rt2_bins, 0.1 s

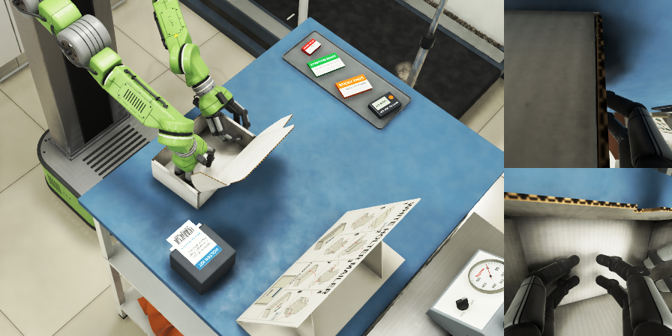R 563 -108 24, -1 30 -95, -11 95 30, 24, tips 18 -20 147, 18 20 146, -18 20 146, -18 -22 147. L 573 35 36, 75 5 -65, -6 100 0, 6, tips 19 12 144, 18 -10 144, -18 -10 143, -18 12 144. Base. Camera 1257 -806 1581, -32 43 -84, 73 67 7

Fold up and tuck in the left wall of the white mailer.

0 128 128 128 128 128 128 182 128 128 128 128 128 128 128 128 128 128 128 128 128 128 128 128 128 128 255 128 128 128 128 127 128 128 128 128 128 128 128 128 128 128
